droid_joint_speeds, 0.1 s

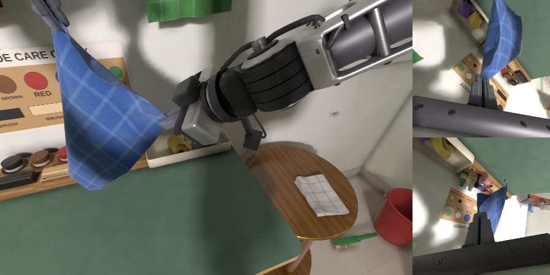R joints 143 28 -135 128 40 -19 67, 441 1 1071, 57 61 -56, -82 39 -41, 2. L joints 146 33 -113 94 108 -79 -81, 489 142 1230, 56 0 -83, -57 72 -39, 2. Torso joints 377. Base. Head -10 37. Camera 126 -15 1265, 79 -14 -60, -17 -99 0

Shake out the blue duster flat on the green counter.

[0.76, -0.51, -0.54, -0.04, 0.39, 0.55, -0.13, 0.97, 0.00, 0.15, 0.06, 0.03, 0.20, 0.06, 0.29, 0.97, -0.005, 0.000, 0.000, 0.00, 0.00, 0.00]
